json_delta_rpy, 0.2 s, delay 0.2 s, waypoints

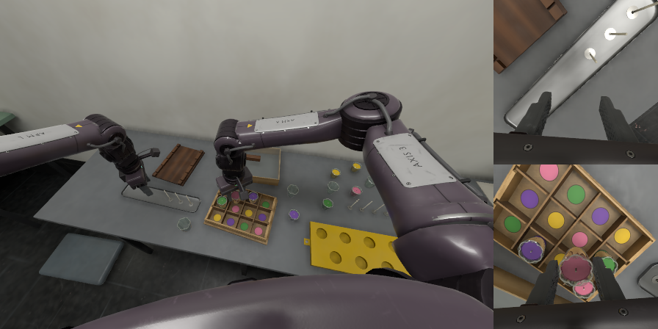R 452 -19 975, 0 0 -100, -31 95 0, 40. L 545 313 969, 0 -1 -100, -95 -31 0, 58. Base. Head -9 52. Camera 132 -9 1562, 61 -10 -79, -15 -99 0

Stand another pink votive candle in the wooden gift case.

{"right": {"position": {"x": -3.8, "y": 8.0, "z": -9.5}, "rotation": {"roll": -0.1, "pitch": 0.1, "yaw": 0.0}, "grip": 0.32}, "left": {"position": {"x": 0.2, "y": -0.9, "z": 0.5}, "rotation": {"roll": 0.5, "pitch": -0.5, "yaw": 0.0}}, "base": {"forward": 0.1, "left": 0.0, "turn_left": 0.0}, "head": {"pan": 0.1, "tilt": 0.0}}
